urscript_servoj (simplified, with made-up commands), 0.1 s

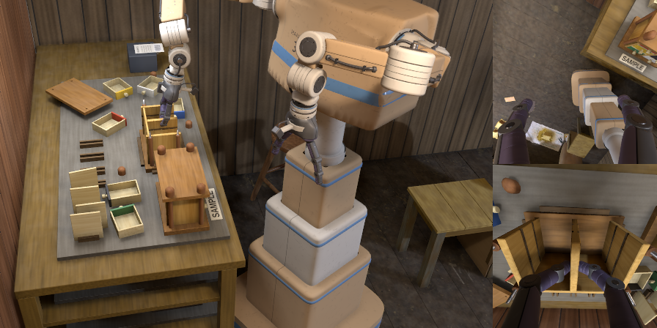R joints 96 59 -124 118 -60 -25 83, 349 -393 132, 23 -11 -97, 47 88 1, 5, tips 0 -12 145, 0 10 146. L joints 115 26 -100 110 -84 21 -97, 360 195 322, 0 0 -100, 0 -100 0, 126, tips 0 75 146, 0 -74 147. Torso joints 651. Base. Camera 1243 956 1205, -54 -58 -61, -75 66 4
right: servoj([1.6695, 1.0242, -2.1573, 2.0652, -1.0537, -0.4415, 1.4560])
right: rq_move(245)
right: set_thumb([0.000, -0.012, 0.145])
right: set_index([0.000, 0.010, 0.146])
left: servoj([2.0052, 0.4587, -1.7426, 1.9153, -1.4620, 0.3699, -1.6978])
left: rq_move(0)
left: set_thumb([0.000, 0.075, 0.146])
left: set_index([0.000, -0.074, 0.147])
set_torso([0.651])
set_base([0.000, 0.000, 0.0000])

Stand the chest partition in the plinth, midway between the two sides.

right: servoj([1.6613, 1.0216, -2.1577, 2.0583, -1.0457, -0.4450, 1.4506])
right: rq_move(255)
right: set_thumb([0.000, 0.004, 0.138])
right: set_index([0.000, -0.014, 0.134])
left: servoj([2.0052, 0.4585, -1.7429, 1.9139, -1.4620, 0.3700, -1.6988])
set_base([0.000, 0.000, 0.0003])
